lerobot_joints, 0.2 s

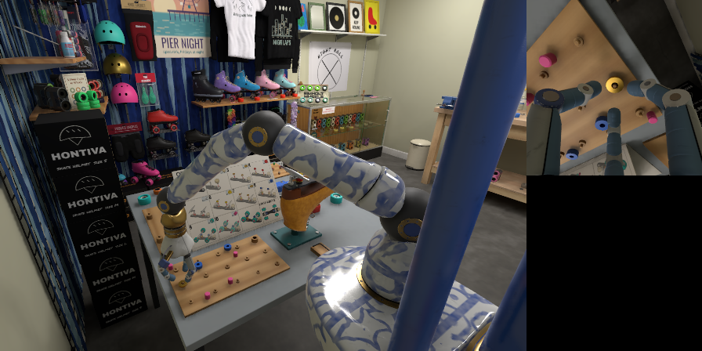R joints -36 60 6 75 -6 46 22, 493 362 814, -1 0 -100, 93 38 -1, 36, tips 0 -26 147, 23 13 146, -23 13 147. Torso joints 570. Base. Camera -185 500 1424, 77 -49 -40, -53 -85 0
{"j1.pos": -36.0, "j2.pos": 60.1, "j3.pos": 6.0, "j4.pos": 74.8, "j5.pos": -6.5, "j6.pos": 45.7, "j7.pos": 21.5, "grip.pos": 26, "thumb_x.pos": 0.0, "thumb_y.pos": -25.9, "thumb_z.pos": 146.5, "index_x.pos": 22.7, "index_y.pos": 13.2, "index_z.pos": 146.3, "middle_x.pos": -22.7, "middle_y.pos": 13.0, "middle_z.pos": 146.7, "t1.pos": 570.2, "forward.pos": 0.0, "left.pos": 0.0, "turn_left.pos": 0.0}

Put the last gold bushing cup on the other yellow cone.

{"j1.pos": -36.2, "j2.pos": 62.8, "j3.pos": 5.8, "j4.pos": 73.8, "j5.pos": -6.6, "j6.pos": 43.8, "j7.pos": 21.6, "grip.pos": 26, "thumb_x.pos": 0.0, "thumb_y.pos": -26.0, "thumb_z.pos": 146.5, "index_x.pos": 22.8, "index_y.pos": 13.3, "index_z.pos": 146.3, "middle_x.pos": -23.4, "middle_y.pos": 13.7, "middle_z.pos": 146.5, "t1.pos": 570.3, "forward.pos": 0.0, "left.pos": 0.0, "turn_left.pos": 0.0}
